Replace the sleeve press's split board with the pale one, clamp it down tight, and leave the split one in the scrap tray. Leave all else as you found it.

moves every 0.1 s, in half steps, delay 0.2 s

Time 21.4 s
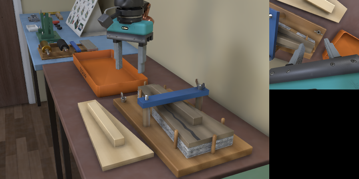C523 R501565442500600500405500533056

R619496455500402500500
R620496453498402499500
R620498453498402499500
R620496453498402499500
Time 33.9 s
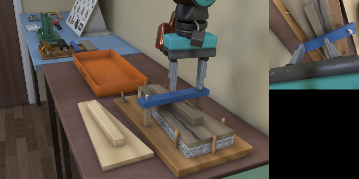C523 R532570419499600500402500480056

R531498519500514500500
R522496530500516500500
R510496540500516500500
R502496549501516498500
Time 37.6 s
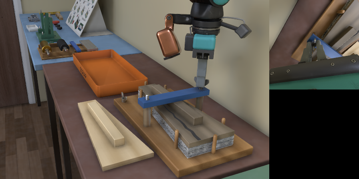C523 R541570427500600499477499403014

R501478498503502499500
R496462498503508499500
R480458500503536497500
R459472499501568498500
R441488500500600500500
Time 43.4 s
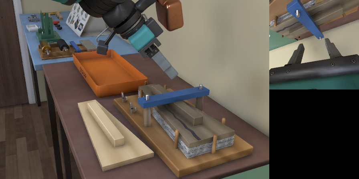C523 R523559418567573513480500598060

R503530503509468475500
R500522504507478484500
hold
hold
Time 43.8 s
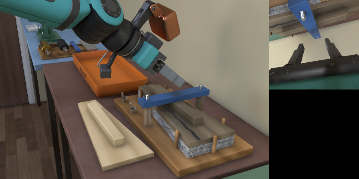C523 R524564418572562530461500592060

hold
R506514505
R516532509500498500500
R516548509
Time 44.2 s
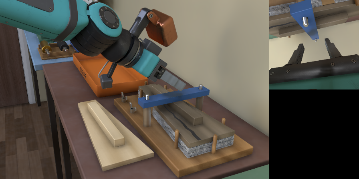C523 R524565418573560533458500591060

R511548505
R500530500
hold
hold
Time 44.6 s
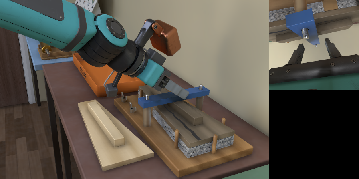C523 R527573420572560534458500591060

hold
hold
R500498500500500500460
R500498500500500500460
R498498499500500500460
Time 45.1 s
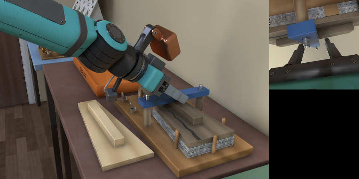C523 R526574420572560534458500591060

R499498497500500500463
hold
hold
R498486499
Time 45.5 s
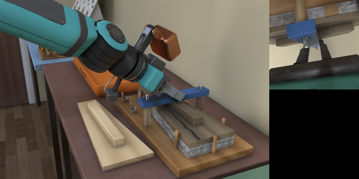C523 R526574420572560534458500591029

R498464499
R498442499
R498432499
R493432501501502498500
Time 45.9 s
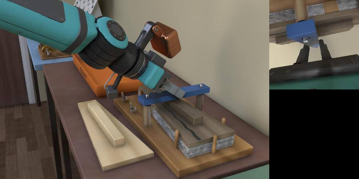C523 R526570420572560534458500591029

R485440509501506498500
R465458524501514498500
R442480542500526500500
R422498555500534500500
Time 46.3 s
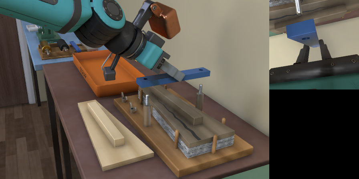C523 R524560421574560531461500592029

R409504564501540498500
R403506568501542498500
R399506573500542500500
R397506572500542500500
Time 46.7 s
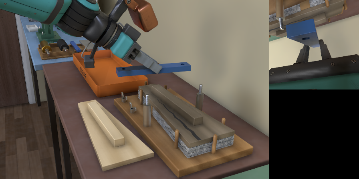C523 R510560432579559514482500598029

R397508572500542500500
R397508572500544500500
R395510571499544502500
R395510571499544502500
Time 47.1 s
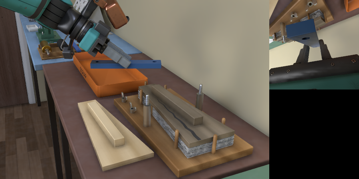C523 R492561445580559494508500600029

R393510570499544502500
R395510571499544502500
R393508570499544502500
R395510571500544500500
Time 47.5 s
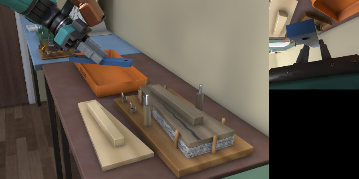C523 R474563457576559473534500594029

R396512569500544500500
R404520562499544502500
R424540547501544503500
R446562528501544503500
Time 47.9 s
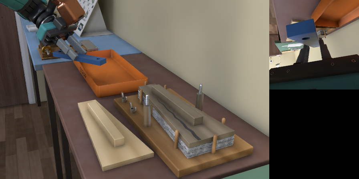C523 R455566470567559454557499582029

R471586511501544503500
R485596500499542502500
R494596493499538502500
R494582493499528502500
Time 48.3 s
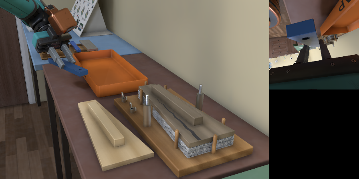C523 R448579473552560439576499565029

R495564496
R497546497500506500500
R499524497
hold
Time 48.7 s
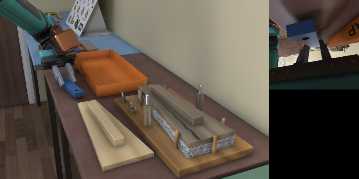C523 R448592473544560433584500554029

hold
R501500498502500501531
hold
hold
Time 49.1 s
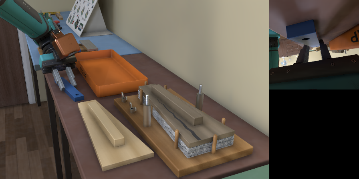C523 R448593473544560433584500554037

R498496499500500500500
hold
R498470499
R499432497502500501500
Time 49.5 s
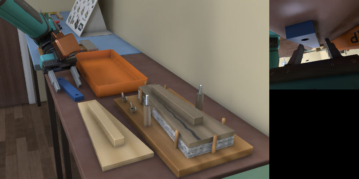C523 R448593473543560433584500554060

R502398495504502502500
R507386490505504502497
R525404478505504502500
R545428463505504502500
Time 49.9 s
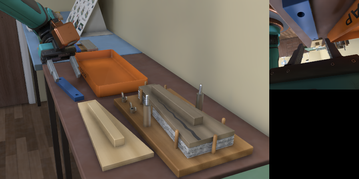C523 R448579472542562433585500553057

R567456449505504504500
R580474440506506505500
R588486432507504503500
R594494428507504503500
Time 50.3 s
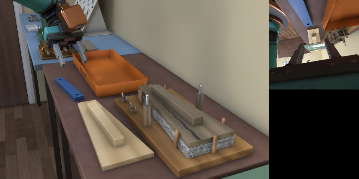C523 R458570465538565434586500551057

R598496424505504502500
R600500425507504503500
R600500425507504503500
R598498424508504501500
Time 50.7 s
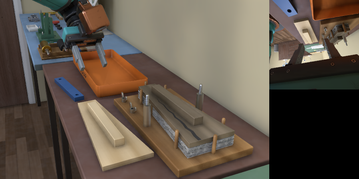C523 R476570453535568436588501548057

R600498425506504501500
R600498425505504502500
R600498425505504502500
R600498425507504503500
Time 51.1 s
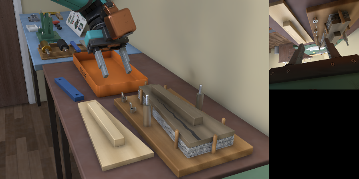C523 R493570440532572438589500546057

R600498425508502501500
R601498423508502501500
R600500425506504501500
R599500426505504502500
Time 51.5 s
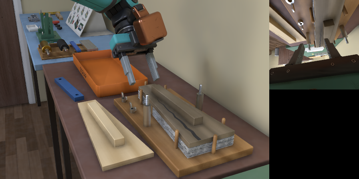C523 R511570427529575441590500544057

R576500444505504502500
R542498466
hold
hold
